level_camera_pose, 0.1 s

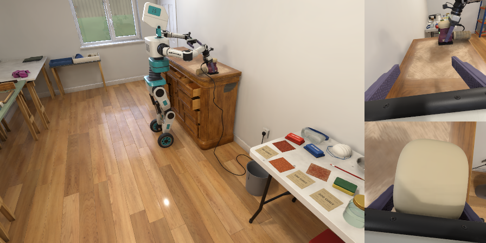R 286 692 2201, 34 93 15, 39 0 -92, 98. L 171 545 2698, 50 31 -81, -85 1 -52, 128. Base. Camera 1669, -2 52 86, 100 4 0
R571673800534593515539500408098 L543636925550531419415501448128 B500500500

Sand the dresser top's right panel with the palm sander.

R566679797531594513539500408088 L543637924550531419415501448128
